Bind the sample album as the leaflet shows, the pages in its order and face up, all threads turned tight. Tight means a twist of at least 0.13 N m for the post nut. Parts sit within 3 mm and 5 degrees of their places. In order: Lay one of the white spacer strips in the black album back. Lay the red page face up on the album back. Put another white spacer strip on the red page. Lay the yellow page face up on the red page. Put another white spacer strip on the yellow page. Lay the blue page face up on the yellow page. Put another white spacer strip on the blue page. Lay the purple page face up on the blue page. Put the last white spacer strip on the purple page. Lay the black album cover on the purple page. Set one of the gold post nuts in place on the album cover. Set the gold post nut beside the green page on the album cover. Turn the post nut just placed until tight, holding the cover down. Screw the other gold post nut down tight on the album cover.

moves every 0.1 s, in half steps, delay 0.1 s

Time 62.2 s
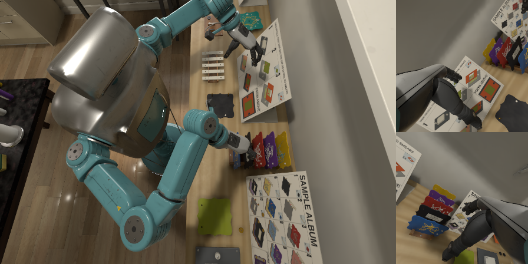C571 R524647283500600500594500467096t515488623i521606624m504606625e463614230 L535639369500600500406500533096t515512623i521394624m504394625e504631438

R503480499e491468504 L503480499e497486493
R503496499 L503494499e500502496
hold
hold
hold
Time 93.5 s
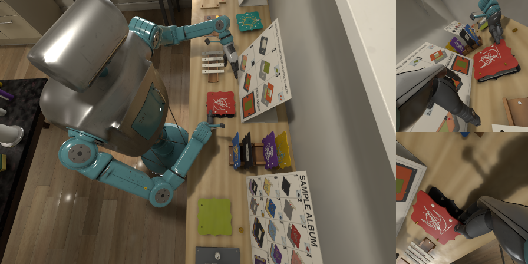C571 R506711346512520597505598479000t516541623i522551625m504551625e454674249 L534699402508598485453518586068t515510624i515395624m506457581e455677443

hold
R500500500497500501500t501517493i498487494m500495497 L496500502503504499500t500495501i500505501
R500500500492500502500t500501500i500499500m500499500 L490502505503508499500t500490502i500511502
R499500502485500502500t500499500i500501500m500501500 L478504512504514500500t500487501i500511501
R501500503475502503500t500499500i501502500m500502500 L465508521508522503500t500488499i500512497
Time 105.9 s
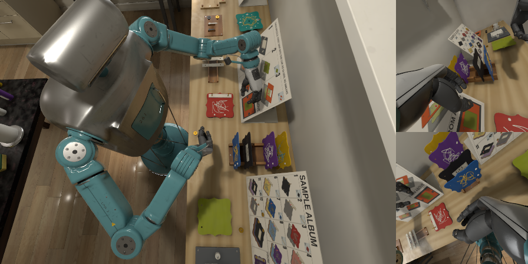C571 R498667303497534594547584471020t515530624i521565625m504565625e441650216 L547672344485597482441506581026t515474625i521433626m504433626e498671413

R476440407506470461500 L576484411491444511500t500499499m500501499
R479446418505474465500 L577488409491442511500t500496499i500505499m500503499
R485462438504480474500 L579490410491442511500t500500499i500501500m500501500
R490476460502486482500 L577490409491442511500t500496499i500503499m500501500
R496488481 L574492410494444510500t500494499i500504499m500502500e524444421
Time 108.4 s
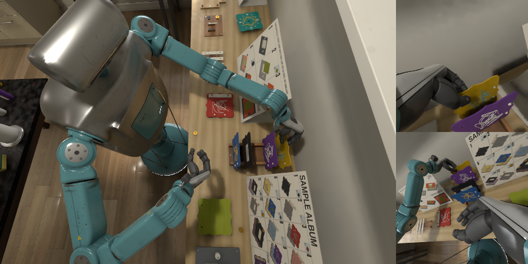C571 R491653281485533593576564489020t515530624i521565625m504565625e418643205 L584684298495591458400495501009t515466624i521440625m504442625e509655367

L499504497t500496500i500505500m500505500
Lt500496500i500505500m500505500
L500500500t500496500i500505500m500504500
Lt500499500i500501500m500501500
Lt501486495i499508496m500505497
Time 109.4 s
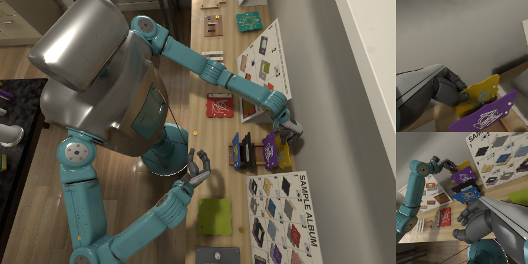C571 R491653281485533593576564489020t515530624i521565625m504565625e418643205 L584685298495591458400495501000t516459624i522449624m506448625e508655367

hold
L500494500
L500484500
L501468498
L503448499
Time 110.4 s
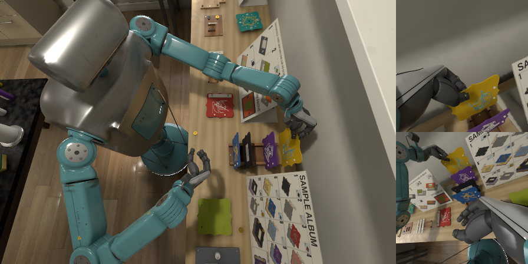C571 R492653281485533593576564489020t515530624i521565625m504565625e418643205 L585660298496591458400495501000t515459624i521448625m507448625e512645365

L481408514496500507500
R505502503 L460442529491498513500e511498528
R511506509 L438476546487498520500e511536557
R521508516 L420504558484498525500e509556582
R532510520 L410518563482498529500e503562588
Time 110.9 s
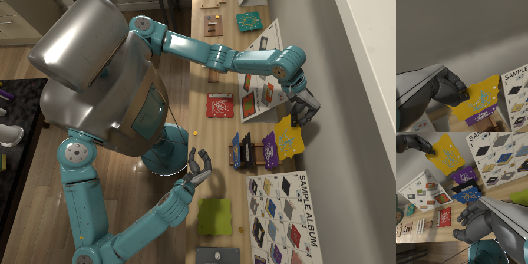C571 R493654282485532593576564490020t515530624i521565625m504565625e419643205 L574644304487586451401485500000t515459624i521448625m507448625e515639369

R539514525 L404524562482498531500e491568577
R540516526 L404524562482498531500e484564573
R540516526 L405522563481498530500t506467482m498514492e482552588
R539516525 L404524565481498530500e478538605
R532512520 L403524566482498531500e472528615
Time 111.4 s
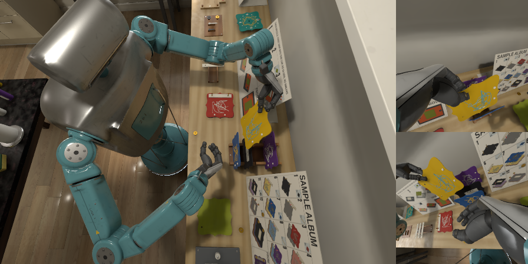C571 R503658289485533593576565490020t515530624i521565625m504565625e430647209 L549648320469571436408461502000t516459624i521448625m506448625e512655391

R522508514 L403524564482498531500e462526611
R512506508 L405524560482500531500
R505502503 L409522558483500530500
L424518549485500524500
L445514534489500517500
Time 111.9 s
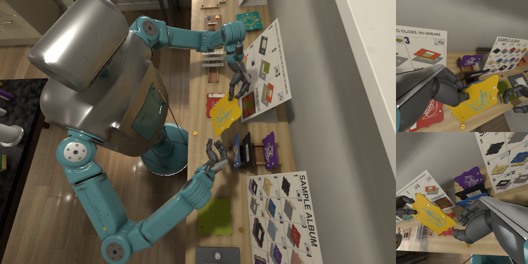C571 R507659292485533593576564490020t515530624i521565625m504565625e435649212 L524653335456550426420441508000t516459624i521448625m506448625e501665417

L469510518495500511500
L487504506498500506500
hold
L500500500
hold
hold
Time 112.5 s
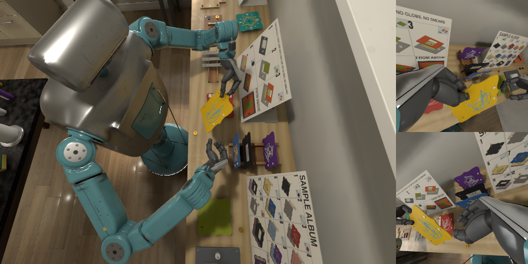C571 R507659292485533593576564489020t515530624i521565625m504565625e435649212 L518654339453544424424436510000t516459624i521448625m506448625e495668423

R496504510502500501500
R493508522502502504500
R489512536504502505500 Li498520489
R488516545504502505500
R489518547502502504500
R491516544501502503500t500501501i500497500m500498500
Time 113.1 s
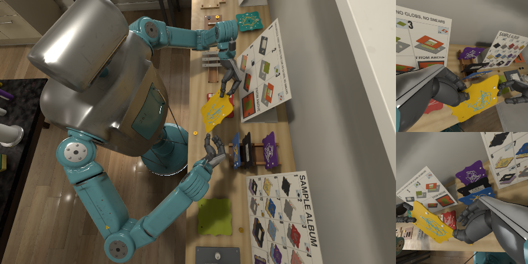C571 R505661298486530594574567490020t515530624i521565625m504565625e436651214 L518654339453544424424436510000t516459624i522448625m506448625e495668423

R494512536t500504501i500495500m500495500
R494508527i500494500
R496504517t500506500i500494500m500495500
Rt500506500i500494500m500495500
Rt500506500i500494500m500495500
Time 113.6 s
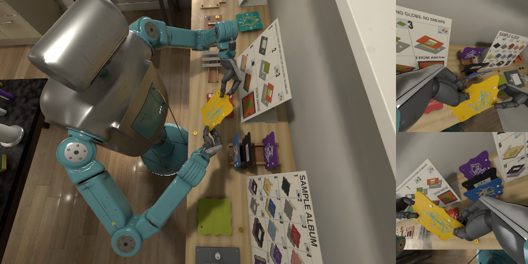C571 R504664307486530595573568490010t515534625i521559626m504560625e439653216 L518654339453544424424436510000t516459624i522448625m506448625e495668423

R500502500t500506500i500494500m500495500 Li497519490
Rt500506500i500495500m500495500
R500500500t500503499i500497499m500499500
Rt502516494i499489495m501497498
Rt504529486i498481490m501492495
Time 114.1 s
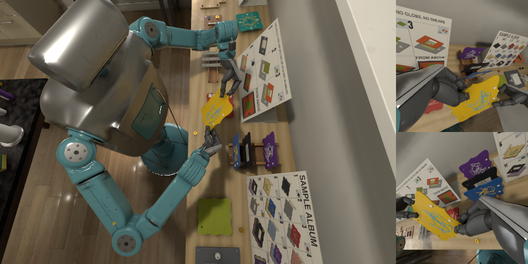C571 R504664307486530594573568490000t515539626i521553626m504554626e439653217 L518654339453544424424436510000t516459624i523449625m506448625e495668423

Rt505539479i498477487m501489494
Rt505537479m500491495
Rt505537480i496475487m500489495
hold
hold
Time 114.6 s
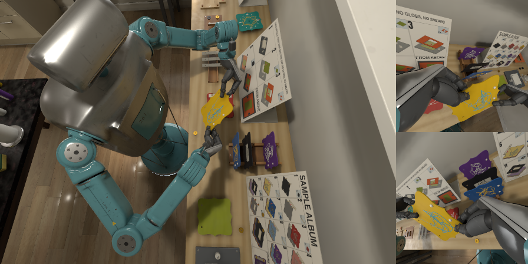C571 R504664307486530594573568490000t515542624i521552626m504553624e440653217 L518654339453544424424436510000t516459624i523449625m506448625e495668423

Lt503482492i498509496m499507496
Lt499500500i500501500m500501500
Lt500501500i500499500m500499500
Lt500501500i500499500m501498500
Lt500501500i500498500m501498500
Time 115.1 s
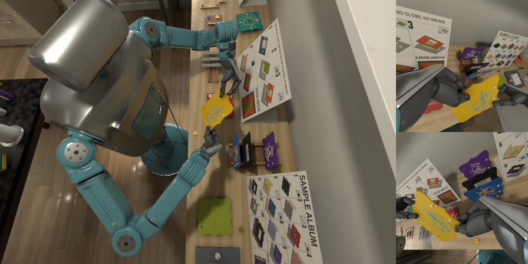C571 R504664307486530594573568490000t515541624i521552626m503552625e440653217 L518654339453544424424436510000t516462624i523447625m506448625e495668423

Lt500502500i500497500m501497500
Lt500509500i500490500m500491500
Lt500510500i499490500m498489500
Lt499507500
Li499496500
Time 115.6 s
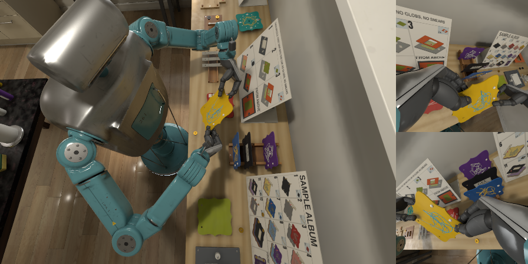C571 R504664307486530594573568490000t515541624i521552626m503552625e440653217 L518654339453544424424436510018t516470624i522437625m506437625e495668423

hold
Lm499500500
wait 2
L501500503
L502498504
L507494512
Ri497474486m502489494 L515488521
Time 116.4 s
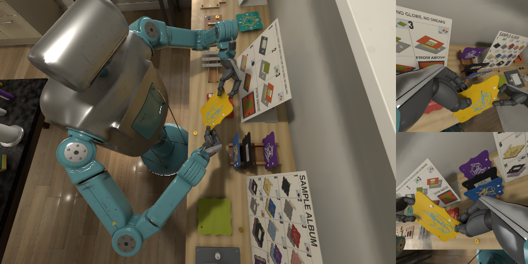C571 R504664307486530594573568490000t515541624i521552626m503552625e440653217 L518654339453544424424436510021t515472624i522435625m504435625e495668423

L521484535499502497500
L526484548500506493500
R501502503501500503500 L527496558504514483500
R500506507501502506500 L524516563509526470500
R500516522502508511500 L517532566511534460500
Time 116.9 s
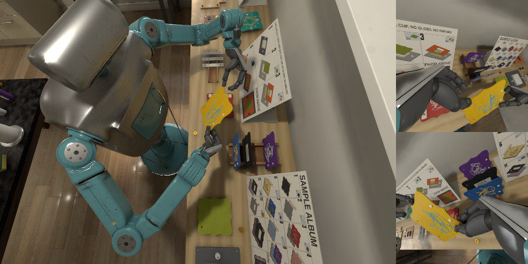C571 R504664307486529595572568490000t515541624i521552626m505552625e440653217 L524651349452548427421440513021t515471624i522435625m504435625e494664429

R501532543504514524500 L515542566512538455500
R503548566508522536500 L514548568512540451500e457510534
R502560582509526546500 L514550568513542449500e455512530
R501566591509530549500 L513550570515542450500e453512529
R503568592508530550500 L511550569515542450500
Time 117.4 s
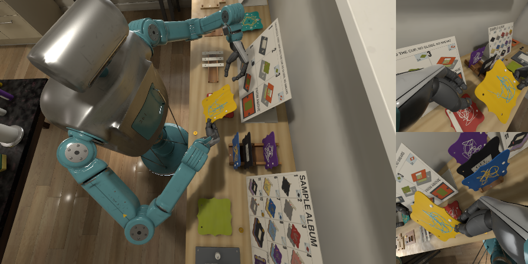C571 R504674320493522597551585484000t515541624i521552626m505552625e447659225 L528663368456574450411473538021t515471624i522435625m504435625e484666439

R502568589508530550500 L511550569513544449500
R502566587508528548500 L511550569513544449500
R501564572507524538500 L509552568514542452500
R500562548504518527500 L508552569514542452500
R500558526502510515500 L509554565514540452500t500506500i500494500m500494500
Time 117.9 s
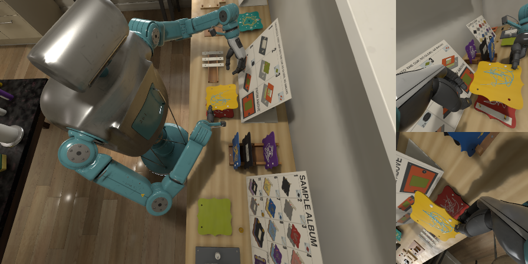C571 R505691343510515598507598484000t515541624i521552626m505552625e455670244 L532677387480594473427504568021t515471624i522435625m504435625e470670444

R499554509 L507556559514536456500
R502544501 L504562545509528468500
R501534498 L503564528506518480500
R500518500 L501558513505510489500
L501544506
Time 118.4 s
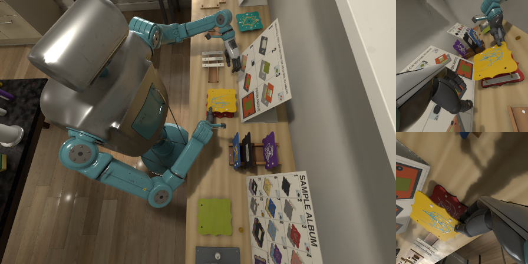C571 R506704347513515598499599485000t515541624i521552626m505552625e453675248 L534693401506598484453518586033t515477624i522429625m504429625e458676443

R498502499 L499526502
L500510500
R500500500
hold
L500500500
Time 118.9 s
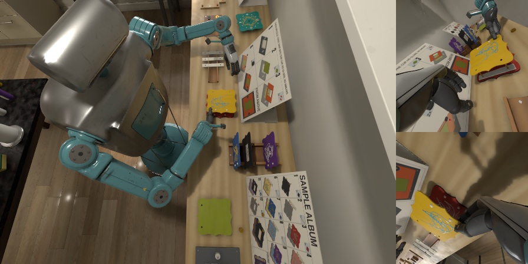C571 R505705347513515598499599484000t515541624i521552626m505552625e452675249 L534699402508598485454517587033t515477624i522429625m504429625e456678442

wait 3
R500504500502500501500
R498510499504500500500
R497516501504498500500
R497520501
R499520502
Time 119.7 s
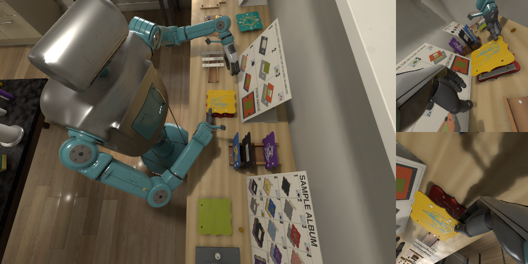C571 R505708347513513598499599487000t515541624i521552626m505552625e451676249 L534699402508599485454517587033t515477624i522429625m504429625e456678442

R500518500497500501500
R500512500
R500506500497500501500
R499504502
hold
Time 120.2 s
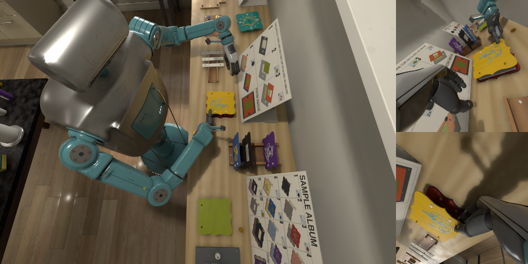C571 R505711347512515598498599485000t515541624i521552626m505552625e451677250 L534699402508599485454517587033t515477624i522429625m504429625e456678442

R500500500
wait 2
R500500500 Lt500501501i499499501m500501500
Lt500508501i498490502m500509494
Lt500520502i496479502m501524477
Lt500528499i495474499m502524462
Lt501527497i496476496m501516461
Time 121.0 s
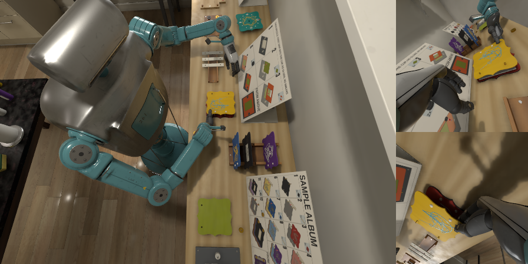C571 R505711347512515598498599485000t515541624i521552626m505552625e451677250 L534699402508599485454517587040t515485626i520419627m505440618e456678442

hold
Lm501501488
Rt506536480i497474485m500490494 Lm500501494
Lm500501495
hold
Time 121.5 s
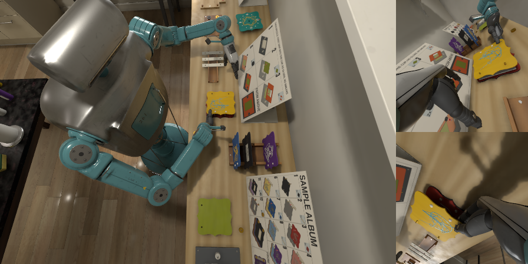C571 R505711347512515598498599485000t515541624i521552626m505552625e451677250 L534699402508599485454517587071t515511623i516395623m506456577e456678442

Lm500500499
R500500500497500501500t503520492i498486494m500495498 L495500504500502500500t499488502i499512502
R500500500492500502500t500499500i500499500m500499500 L488502511502508501500t500485501i500518497
R499498502483500501500i501501500m500501500 L477504525506514502500t500483497i500517495
R501498503473500502500t500498500i502501500m500502500 L465508540508522503500t500487491i500513487
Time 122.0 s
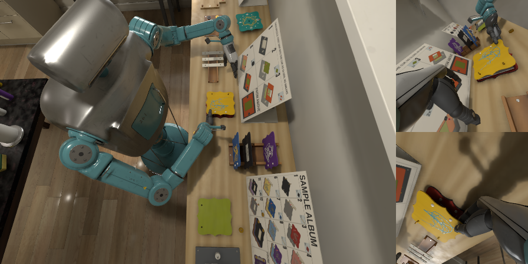C571 R505711347512518598498598482000t515541625i519553626m504553625e452676250 L533699403508599485456517588057t515503624i515406625m506457574e455677443

R502498501466500505500t500499499i501502499m500503499 L456510550511528502500t501487484i501512486
R502498501463500505500t500498500m500503500 L451510554512532503500t501491486i501511489
R500498500463500505500t500493499i500508499m500507500 L450510556512534503500t501489491i501509495
R499500497466500505500t500494500m500506501 L448510555511534505500t499498498i499499500
R499500490475500503500t500496500i500505500m500503501 L452512553510530504500t500490497i501506497m500500498
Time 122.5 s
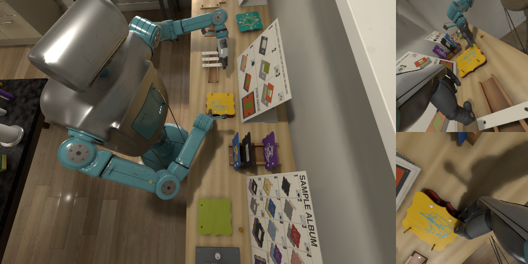C571 R505712347511546588495589455005t515536625i522556625m505557625e461669256 L522702416503600493480507598027t516484608i517426608m506456574e451672448

R497500482485500502500 L459516545510526504500t500500499i500502500m501500500
R497498475492500502500 L471516531508520503500t500499499i500503499
R496496469 L484514518506512502500t501494498i501507498m500500498
R495486466 L492512509t501500500i500500501m499500500
R495472463 Lt500499500i500501500
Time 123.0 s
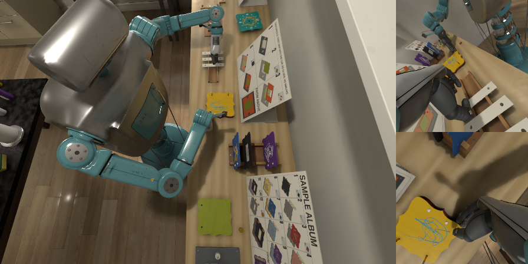C571 R504712341510557581493582443014t515532625i522561625m504560626e464666256 L512706426500600500501500600020t516478606i517431607m507456574e447669451

R502460463503500499500m500501500 Lt500502501i499496502m500500502
R514456471508500498500
R531460482515500498500
R546472494523500498500 Li500499500
R549484501523500498500
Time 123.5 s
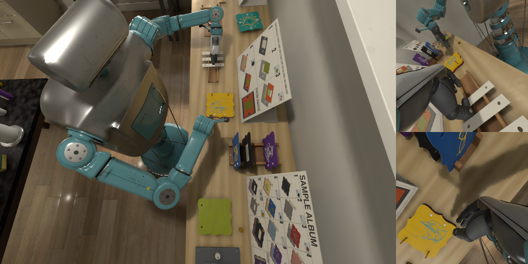C571 R507702333511552584494585448014t515532625i522561625m504561626e463662248 L512706427500600500501500600019t517477606i517429608m506457575e447669451

R538492503517500499500
R524494503510500499500
hold
R502500501501502498500
hold
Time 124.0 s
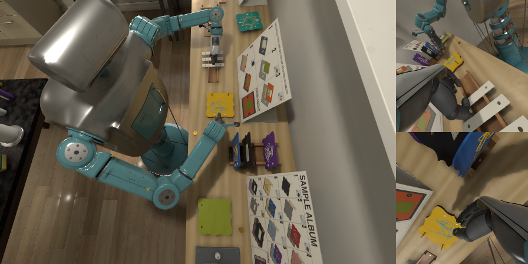C571 R516699334511541590495591459014t515532625i522561625m504561626e463663248 L512706427500600500501500600019t517477607i517429608m506456575e447669451

hold
hold
L500510500
L500520500
L500534500
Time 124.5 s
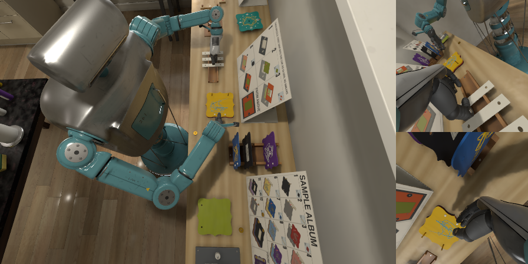C571 R515699334512541590495591460014t515532625i522561625m504561626e462663248 L512707427500600500501500600019t517477607i517429608m506456575e447669451

L500542500
L498542499
L500536500t500497500i500503500
L500526500t501495500i501505500
L500516500i501505500
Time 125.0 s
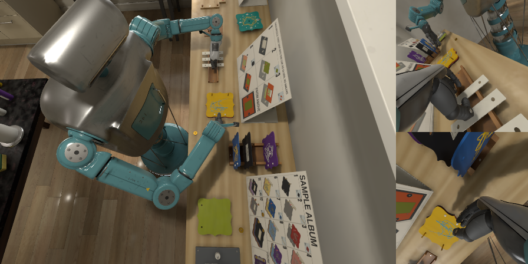C571 R515699334513541590495591459014t515532625i522561625m504561626e462663248 L512717427500600500501500600019t517477607i517429608m506456575e446672449

Li501505500
L500502500t500498500i500505500
Li500505500
Lt500498500i500505500
Lt500497500i501505500
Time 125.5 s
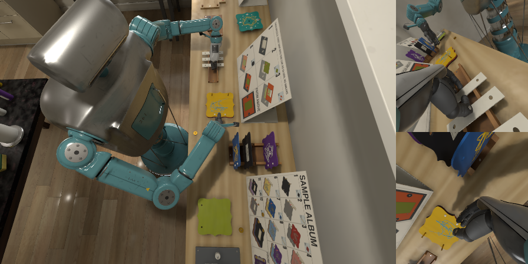C571 R515699334513541590495591459014t515532625i522561625m504561626e462663248 L512719427500600500501500600010t517472607i518437608m506457575e446672449

Lt500500499i500501499
Lt500498498i501503498m500500498
Lt500496498i501505497m500500497
Lt501495498m500500497
Lt500495498m500500497
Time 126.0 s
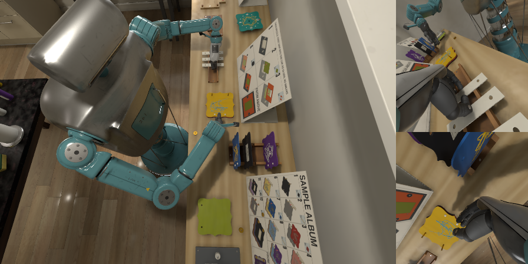C571 R515699334513541590495591459014t515532625i522561625m504561626e462663248 L512719427500600500501500600009t518471606i518438608m506456573e446672449

Li501506497m500500497
Lm500500497
hold
L500496500m500500497
L500486500
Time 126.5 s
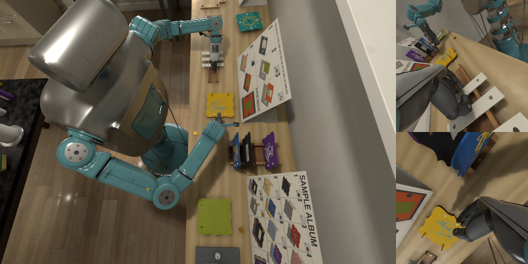C571 R515699334513541590495591459014t515532625i522561625m504561626e462663248 L512719427500600500501500600008t518470607i518438608m506456569e446672449

L502474494
L502462482m500500497
L506460457499502502500
L513470428
L518480400500502500500m500499498
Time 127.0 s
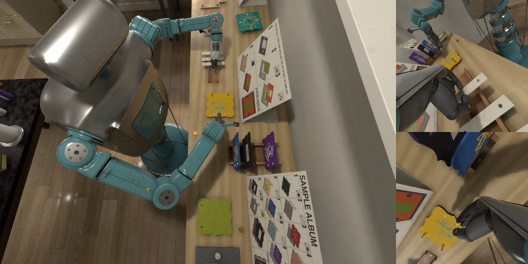C571 R515699334513541590495591459014t515532625i522561625m504561626e462663248 L512712422500600500501500600008t518470607i518438608m506456565e447671450

L519488384e542522475
L520492375498502499500e549526467
L520492373e558526461
L520494383498502499500e557522458
L517502402498502499500e549522457
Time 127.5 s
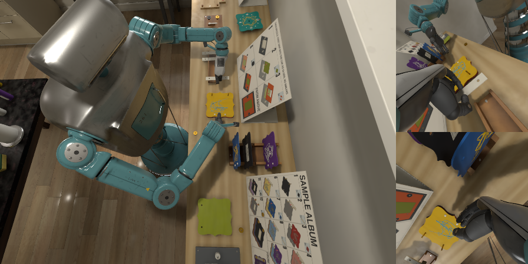C571 R515699334513541590495591459014t515532625i522561625m504561626e462663248 L517708392500600501503499600009t518470607i518438608m506455563e459676443

L512508429
L506510461
L504508483
hold
hold
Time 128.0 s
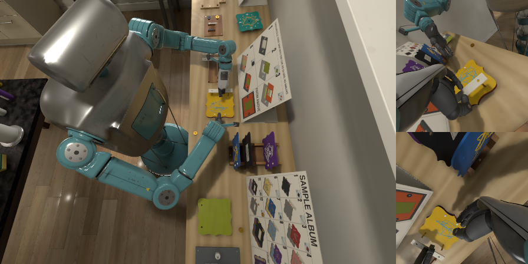C571 R515699334513541590495591459014t515532625i522561625m504561626e462663248 L520710377500600501504499600009t518470607i518438608m506455563e467680436

hold
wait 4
L498504499499500502500
L498508499501500503500
L499514497500500504500
L501516498500500504500
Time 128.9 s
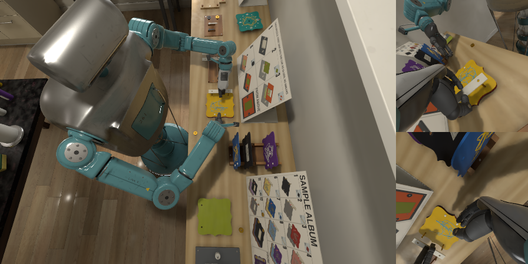C571 R515699334513541590495591459014t515532625i522561625m504561626e462663248 L520711376499600500504500600009t518470607i518438608m506455563e467680436

L501518498
L500518500501500503500
L498516499
L500514500
L500510500
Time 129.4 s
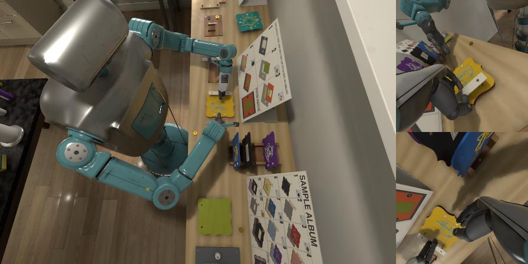C571 R515699334513541590495591459014t515532625i522561625m504561626e462663248 L520715376496600500504500600009t518470607i518438608m506455563e467681434

L500506500
L500504500
hold
hold
hold
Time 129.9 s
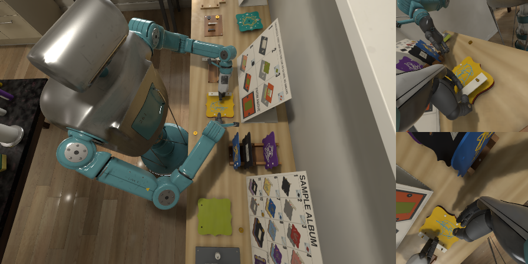C571 R515699334513541590495591459014t515532625i522561625m504561626e462663248 L520717376496600500504500600009t518470607i518438608m506455563e466681434

hold
L500504500
L500508500t500497499i501505498
L500512500t500499499i500502499
L500514500t500501500i500499500
L500510500t500502500i500498500
Lt500503500i500497500
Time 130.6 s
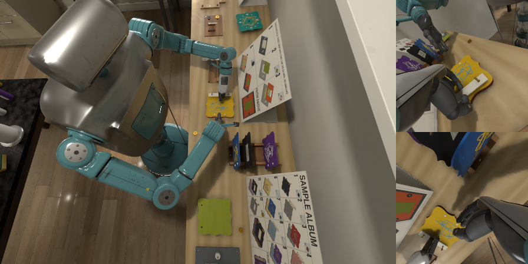C571 R515699334513541590495591459014t515532625i522561625m504561626e462663248 L520719376496600500504500600009t518470607i518438608m506455563e466682434

L500492500t499505500i499494500m500501503
L500480500i499494500m500501507
L500462500t499502499i499496499m500502507
L500450500m500501507
L500454500m500500505
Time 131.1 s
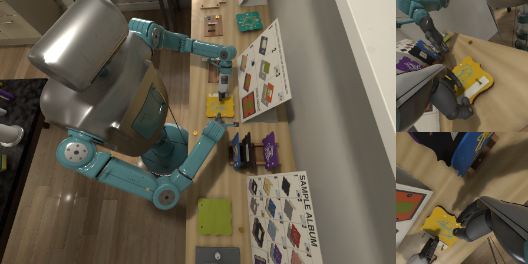C571 R515699334513541590495591459014t515532625i522561625m504561626e462663248 L520715376496600500504500600017t517476607i517431608m506457568e467681435

L500468500
L500484500m500499502
L500494500
hold
hold
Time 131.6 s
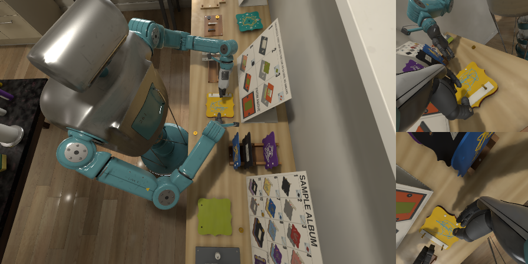C571 R515699334513541590495591459014t515532625i522561625m504561626e462663248 L520708376496600500504500600017t517476606i517431607m506456574e469679436

hold
Lt500502504i499496506m500500504
Lt501511514i500485515m499495523
Lt502523518i501472517m498472544
Lt501531513i503469510m498448545
Lt500526504i505480502m498448528
Lt497515499i504491499m501466510
